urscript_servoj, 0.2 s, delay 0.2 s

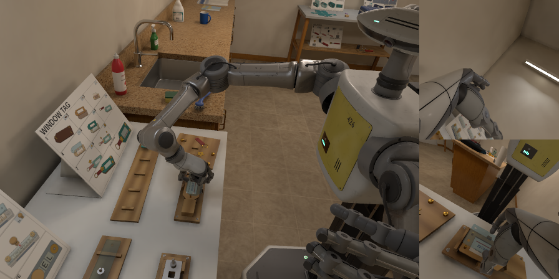R joints 80 32 -93 71 -59 93 58, 518 -71 50, -1 -13 -99, -100 10 -1, 27, tips 15 21 122, 16 81 124, 7 48 70, -11 46 62. L joints 0 40 79 140 -97 69 -106, 341 427 492, 80 -60 3, -55 -75 -37, 104, tips 9 10 133, 25 -112 135, 7 -113 135, -11 -113 131. Torso joints 738. Base. Camera 508 642 765, -3 -80 -59, -100 -1 6
servoj([1.4000, 0.5524, -1.6228, 1.2424, -1.0376, 1.6180, 1.0117]) # right
rq_move(188) # right
set_thumb([0.015, 0.021, 0.122]) # right
set_index([0.016, 0.081, 0.124]) # right
set_middle([0.007, 0.048, 0.070]) # right
set_ring([-0.011, 0.046, 0.062]) # right
servoj([0.0083, 0.6992, 1.3836, 2.4475, -1.6935, 1.2038, -1.8467]) # left
rq_move(0) # left
set_thumb([0.009, 0.010, 0.133]) # left
set_index([0.025, -0.112, 0.135]) # left
set_middle([0.007, -0.113, 0.135]) # left
set_ring([-0.011, -0.113, 0.131]) # left
set_torso([0.738])
set_base([0.000, 0.000, 0.0000])

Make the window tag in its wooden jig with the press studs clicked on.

servoj([1.3996, 0.5386, -1.6263, 1.2033, -1.0397, 1.6273, 0.9883]) # right
rq_move(224) # right
set_thumb([0.016, 0.026, 0.121]) # right
set_index([0.017, 0.076, 0.122]) # right
set_base([0.000, 0.000, -0.0003])
